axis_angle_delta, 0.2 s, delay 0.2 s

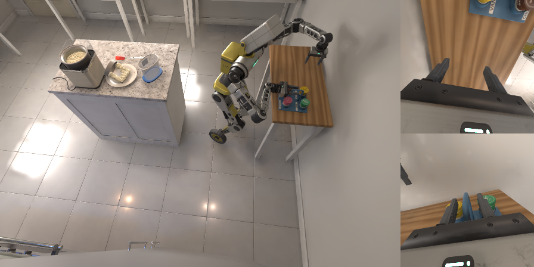R 447 64 961, 91 41 0, 41 -91 0, 45. L 441 316 1022, 0 0 -100, -94 -34 0, 80. Base. Camera 445 -1120 2204, -28 36 -89, 83 56 -4

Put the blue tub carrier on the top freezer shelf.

right position: 0.0 0.0 -0.1; gripper: 0.5
left position: 0.0 0.0 0.0; rotation: 0.19 0.82 -0.54 0.1
base: 0.0 0.0 0.0
